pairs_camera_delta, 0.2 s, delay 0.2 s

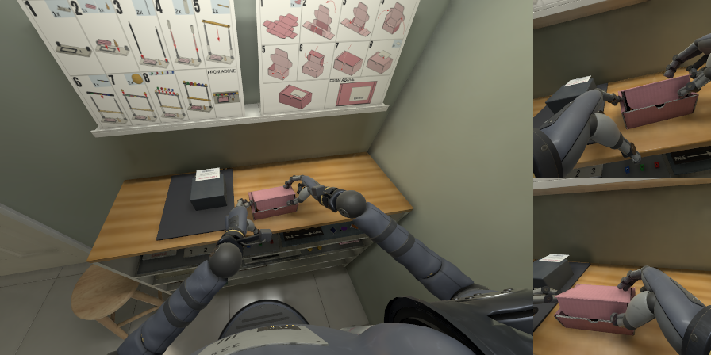R 79 59 637, -65 42 63, -3 -84 53, 49, tips 13 15 125, 24 77 125, 9 81 125, -10 38 79, -21 39 59. L -45 141 615, 36 26 90, 34 86 -38, 96, tips 15 12 123, 24 -105 124, 6 -107 125, -10 -40 66, -21 -39 60. Base. Head -9 49. Camera 1422, 0 -66 -75

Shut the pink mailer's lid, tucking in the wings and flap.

R: position x=+1 y=+6 z=+4 rotation rx=-7.8 ry=+6.2 rz=-4.3 grip=-15 thumb thumb_x=+0 thumb_y=+3 thumb_z=+0 index index_x=+0 index_y=+0 index_z=+0 middle middle_x=-3 middle_y=-6 middle_z=+0 ring ring_x=+0 ring_y=+0 ring_z=+0 little little_x=+0 little_y=+0 little_z=+0 | L: position x=+0 y=+4 z=+5 rotation rx=-1.5 ry=-0.2 rz=-0.2 grip=-8 thumb thumb_x=+0 thumb_y=+0 thumb_z=+0 index index_x=-4 index_y=+3 index_z=+1 middle middle_x=+0 middle_y=+0 middle_z=+0 ring ring_x=+0 ring_y=+0 ring_z=+0 little little_x=+0 little_y=+0 little_z=+0 | base forward=+0 left=+0 turn_left=+0.0 | head pan=+0.1 tilt=-0.1
